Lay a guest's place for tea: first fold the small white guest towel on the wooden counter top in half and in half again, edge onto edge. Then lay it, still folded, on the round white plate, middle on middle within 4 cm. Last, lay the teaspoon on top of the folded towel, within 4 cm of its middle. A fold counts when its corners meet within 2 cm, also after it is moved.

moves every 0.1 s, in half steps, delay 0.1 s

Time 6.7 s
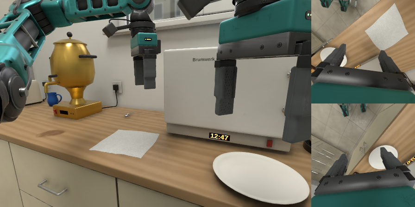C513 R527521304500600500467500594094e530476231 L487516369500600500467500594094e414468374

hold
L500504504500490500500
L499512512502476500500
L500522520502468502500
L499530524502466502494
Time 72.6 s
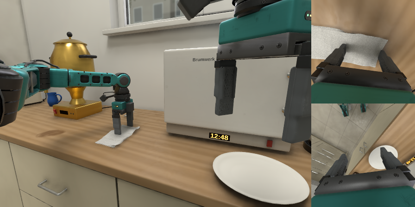C513 R527521304500600500467500594094e530477231 L460567427500600499535501594090e400508384

L502416520500502500500
L503414529498502502467
L503428529
L501448522
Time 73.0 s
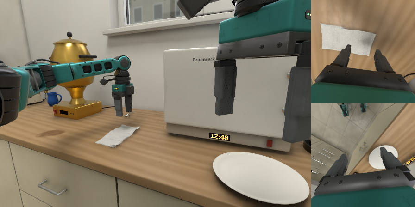C513 R527521304500600500467500594094e530476231 L460549432499600498536502593058e405509386

L500472514
hold
hold
L500500500500500500500
L500504500500500500495
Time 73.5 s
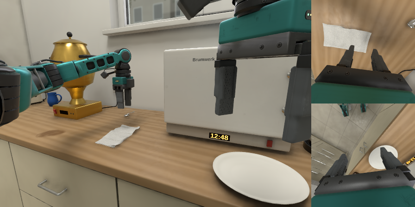C513 R527521304500600500467500594094e530476231 L460546434499600498536502593050e408509386

L504528500
L508556501500500500494
L512582501
L512594501500498500496
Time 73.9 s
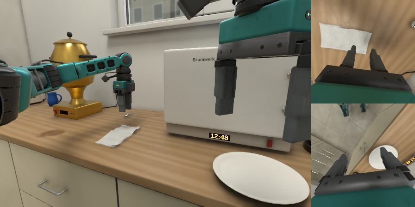C513 R527521304500600500467500594094e530476231 L461554434499600498536502593040e407509386

L508582499
L504558500
L502538500
L500524500500500500491
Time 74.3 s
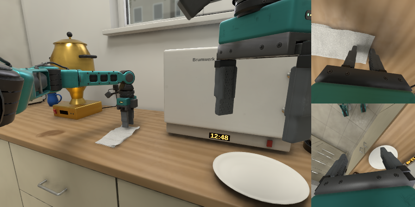C513 R527521304500600500467500594094e530476231 L463570434499600498535502593036e408510386

L499512494
L496508487498500500490
L494508485
L494508485498500502490
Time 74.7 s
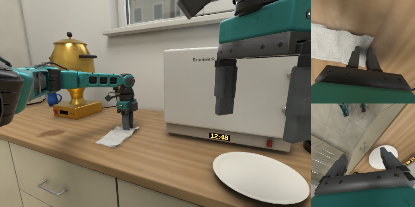C513 R527521303500600500467500594094e530476231 L462572433500600499535501594018e406510386

L494508485
L494508487498500502495
L495508491
L497508496
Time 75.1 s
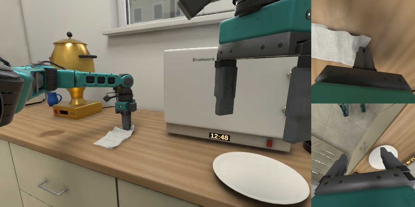C513 R527521303500600500467500594094e530477231 L462572430500600498535502594002e405509385

hold
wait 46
L498506498
L497494496502500500500
L497478494506500499500
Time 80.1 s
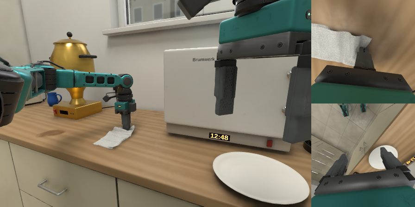C513 R527521304500600500467500594094e530477231 L461571429499600499535502594002e404509385

L496460487508500497500
L494456483508500497500e471494490
L494472487
hold
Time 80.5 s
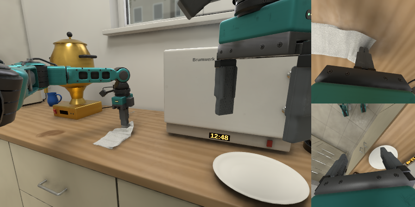C513 R527521304500600500467500594094e530476231 L460563427501600504535496594002e398507383

hold
hold
L503506508496502501500
L508512517492502503500
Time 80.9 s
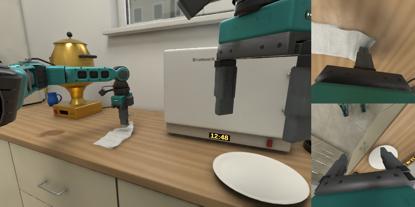C513 R527521304500600500467500594094e530476231 L460564427501600503535497593002e400508383

L509518521
L509522523498500500500
L507522523
L508520519
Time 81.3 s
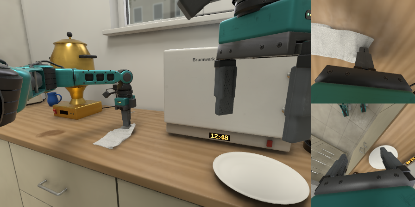C513 R527521304500600500467500594094e530476231 L462568432500600500536500593002e405509386

L508516515
L506510513500500500510
L503506508
hold
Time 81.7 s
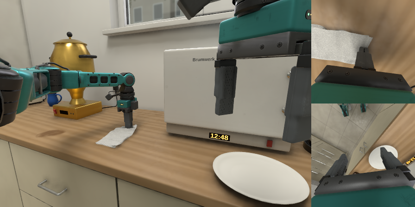C513 R527521304500600500467500594094e530476231 L463571435500600499536501593002e408511386

hold
hold
hold
hold
hold
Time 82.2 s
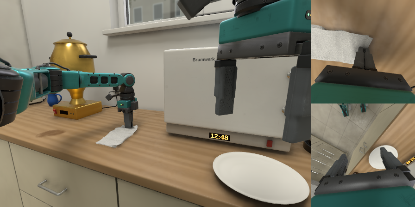C513 R527521304500600500467500594094e530476231 L463571435500600500536500593012e408511386

L500498500500500500504
L500492500
L500480500500500500512
L496458498
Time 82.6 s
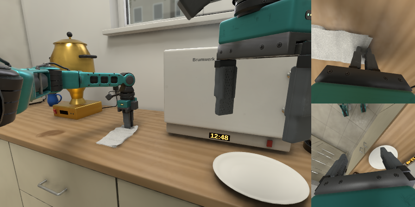C513 R527521304500600500467500594094e530476231 L463570435500600499536500593020e408510386

L493440493500500500516
L485436490
L483444490
L489468493
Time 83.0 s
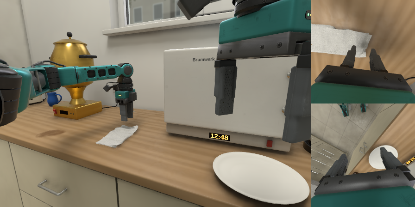C513 R527521304500600500467500594094e530476231 L461557433500600500536500593040e405509385

hold
hold
hold
L492502481502498500497
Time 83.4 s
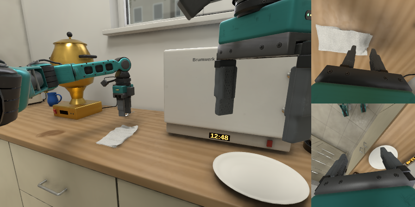C513 R527521304500600500467500594094e530476231 L460555433500600500536500593040e405509385

L483504458502498500496
L472504434500498500500
L468506419500498500500
L464508413500496500500e430486461
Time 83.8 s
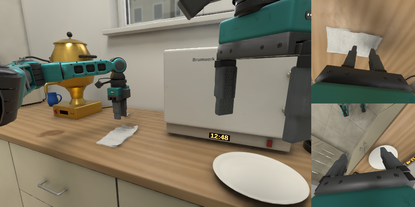C513 R527521304500600500467500594094e530477231 L455556420500600501534499594036e393505380

L464508415e440492462
L472506430500498498500
L480504449500498500500
L489502474500498500500
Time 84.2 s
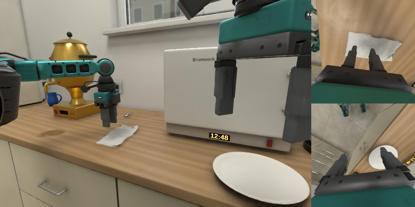C513 R527521304500600500467500594094e530476231 L449557404500600502532498595036e382503372

hold
L500500500
L500500500
L500502498
L501516488
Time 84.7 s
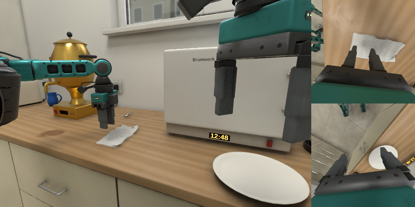C513 R527521304500600500467500594094e530476231 L449557403500600502532498595036e381503372

L503530476498500500500
L506544470
L505554472498500500503
L502546482
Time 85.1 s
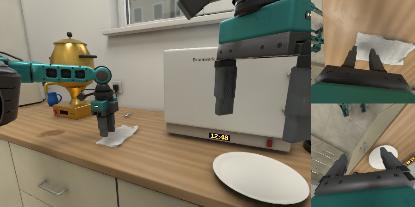C513 R527521304500600500467500594094e530476231 L450566397500600501532499595039e381503371

L501532492
L500522498
L500516500500500500490
L502508502
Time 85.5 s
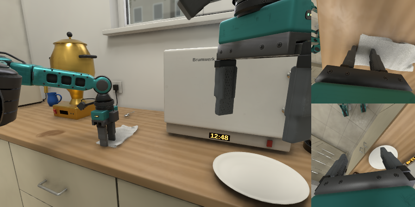C513 R527521304500600500467500594094e530476231 L450572396501600501532499595037e381502372

L501506506500500500490
L501506508500500500490
L501506508
L501506506500502502497
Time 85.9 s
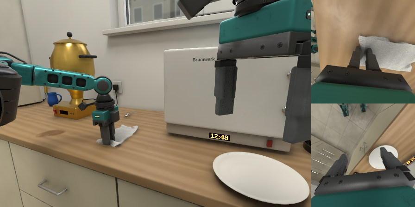C513 R527521303500600500467500594094e530476231 L450572398501600501532498595020e382502372

L501506508500500502490
L501506506500500500500
L500506500500500500510
hold
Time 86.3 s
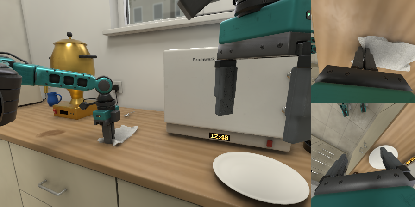C513 R527521303500600500467500594094e530476231 L451572399501600502532498595009e382503373

hold
hold
hold
hold
L501506506500500500490
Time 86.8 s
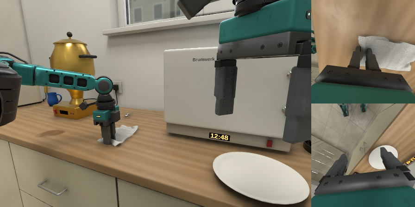C513 R527521303500600500467500594094e530476231 L451572398501600502532498595019e382503373

L501506508500500500490
L501506508500500500490
L501506508500500500492
L501506506498500502495
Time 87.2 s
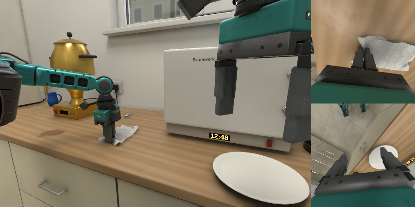C513 R527521304500600500467500594094e530476231 L451572400501600503532497595008e383503373

L503506506
L501506506500500500500
L500504504
L500492504496500501500
